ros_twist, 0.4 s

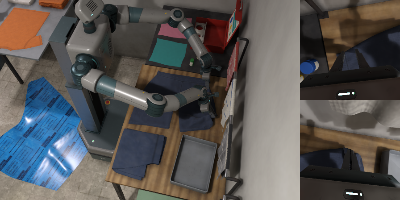R 827 -98 876, 47 -1 -89, 0 -100 1, 3. L 771 169 832, 21 0 -98, 0 -100 0, 44. Base. Camera 662 -1049 2436, -14 53 -84, 97 22 -2

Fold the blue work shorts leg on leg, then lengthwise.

right_twist: {linear: {x: 0.001, y: 0.000, z: 0.001}, angular: {x: 0.00, y: 0.00, z: 0.00}}
right_gripper: {position: 0.000}
left_twist: {linear: {x: 0.000, y: 0.000, z: 0.000}, angular: {x: 0.00, y: 0.00, z: 0.00}}
left_gripper: {position: 0.044}
cmd_vel: {linear: {x: 0.000, y: 0.000}, angular: {z: 0.000}}
